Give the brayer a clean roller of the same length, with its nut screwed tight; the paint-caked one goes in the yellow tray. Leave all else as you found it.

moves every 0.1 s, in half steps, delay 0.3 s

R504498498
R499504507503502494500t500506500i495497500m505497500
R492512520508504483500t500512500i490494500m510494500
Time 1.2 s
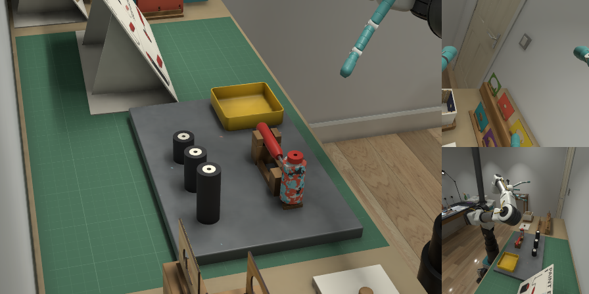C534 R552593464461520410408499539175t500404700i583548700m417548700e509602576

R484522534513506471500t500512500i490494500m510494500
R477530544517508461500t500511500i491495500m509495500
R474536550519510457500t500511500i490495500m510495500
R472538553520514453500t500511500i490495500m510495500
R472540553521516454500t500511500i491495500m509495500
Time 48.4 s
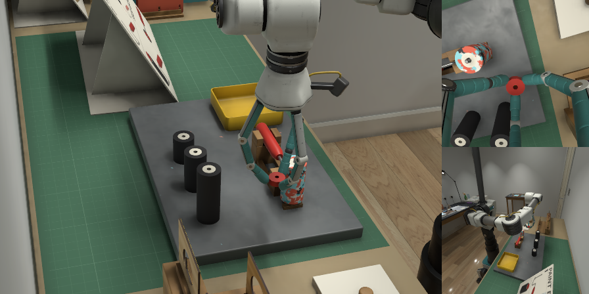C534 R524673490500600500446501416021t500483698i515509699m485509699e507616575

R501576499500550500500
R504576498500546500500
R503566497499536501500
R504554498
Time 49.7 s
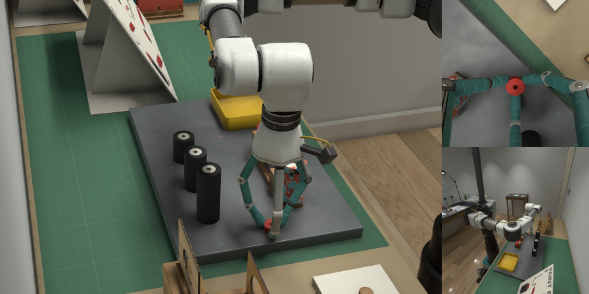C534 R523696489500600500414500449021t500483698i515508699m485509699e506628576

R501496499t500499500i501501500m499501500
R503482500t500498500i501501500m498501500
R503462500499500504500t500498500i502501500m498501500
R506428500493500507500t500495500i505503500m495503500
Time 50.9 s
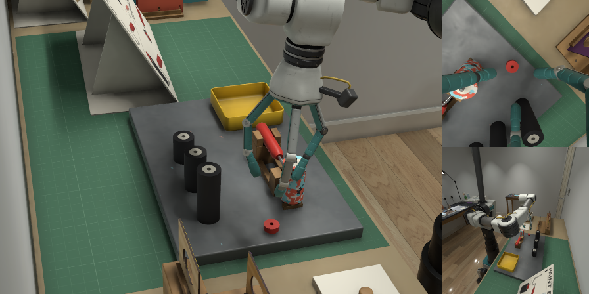C534 R525671492487598487415482450060t500463699i531518699m469518699e507615583

R534540554486500515500
R522560529489500512500e507532551
R513568512e502534535
R507564504e501534523
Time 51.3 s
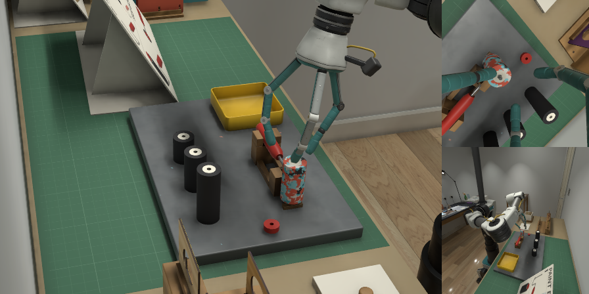C534 R531668505476594476418467453060t500463699i531518699m469519699e509612599

R506554500
R503536500
hold
hold
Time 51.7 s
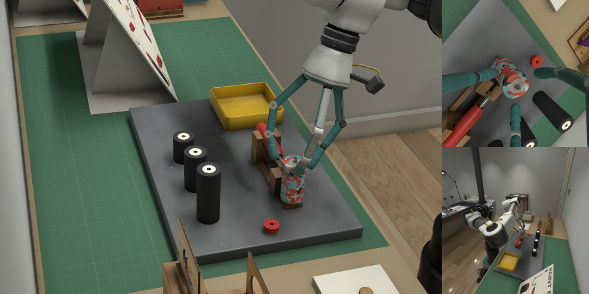C534 R533678508472592472419462455060t500463699i531518699m469519699e509617604

hold
R501500499
hold
hold
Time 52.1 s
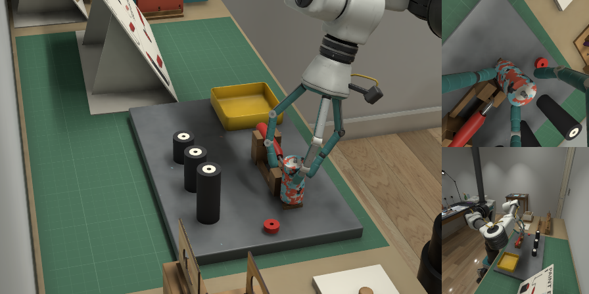C534 R533681508472592472419462455060t500463699i531518699m469519699e509620604

hold
R503498497t500504500i496498500m504497500
R503498494
Ri496498500
Rt500504500i496498500m504498500
Ri496498500m504498500
Rt500504500i496498500m504498500
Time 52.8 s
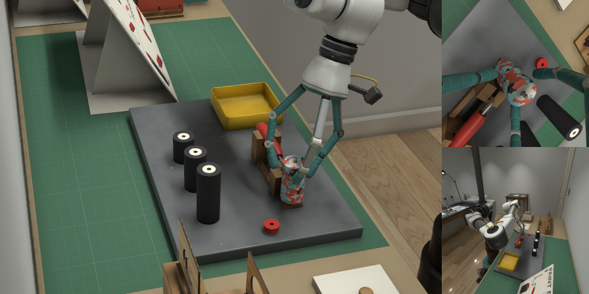C534 R533682508472592472419462455054t500466699i529517699m471516699e509620604

Rt500504500i496498500m504498500
Ri496498500m504498500
Rt500503500i496498500m504498500
R503494497t500499500i499499500m501500500
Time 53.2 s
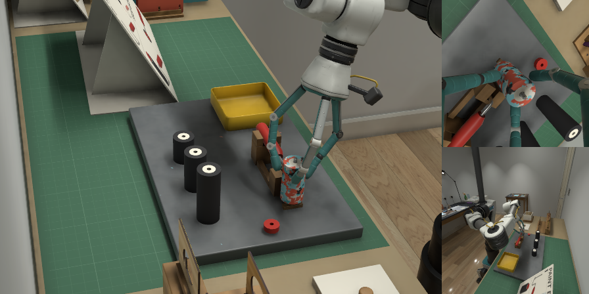C534 R533682507472592472419462455045t500470699i524514699m476514699e509620604

R503480497503500497500t500504499i494496498m506497498
R501458496504500496500t500508498i489493496m511494496
R500432497504500496500t500511498i486492496m514492496
R501410499i487493496
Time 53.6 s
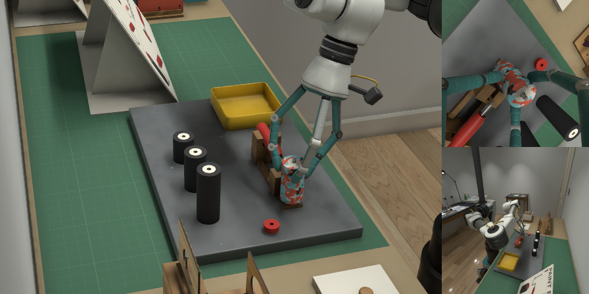C534 R533681507472592472419462455040t500472699i522513700m478513700e509620604

R503394500t500509498i487494496m513493496
R503390500
R500396511500502500500
R496410527500504500500
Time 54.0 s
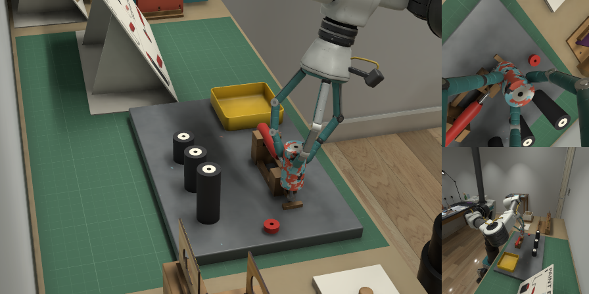C534 R533672507474593474418465454036t500474699i521511699m479512699e509615603

R488438563500506500500
R480462594500508500500e538504614
R474482621500508500500e555522646
R470492634500508500500e571532658
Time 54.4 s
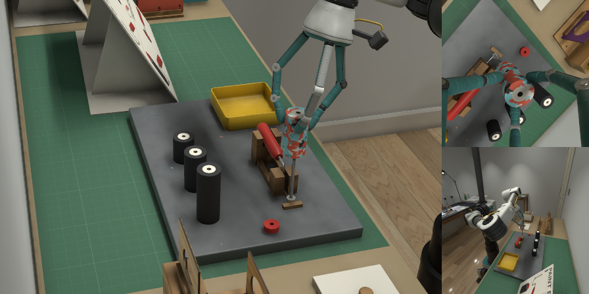C534 R532656509474593474418465455036t500474699i521511699m479512699e511607604

R470498639500508500500e586542665
R470502639503508500500e598544661
R467506640503510500500e613542654
R466510638503510500500
